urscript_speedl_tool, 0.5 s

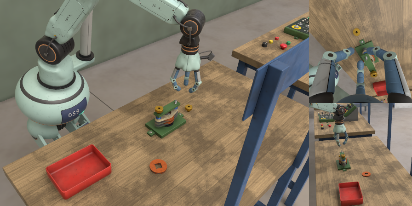R 146 651 946, 1 100 1, -19 1 -98, 36, tips 0 -26 147, 23 13 147, -23 13 147. Base. Camera 791, 3 61 79, 100 -5 0

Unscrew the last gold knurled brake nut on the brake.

speedl(in_tool([-0.089, 0.143, -0.012, 0.00, 0.00, 2.02]), a=5)
rq_move(190)
set_thumb([0.000, 0.000, 0.000])
set_index([0.000, 0.000, 0.000])
set_middle([0.000, 0.000, 0.000])
set_base([0.000, 0.000, 0.000])
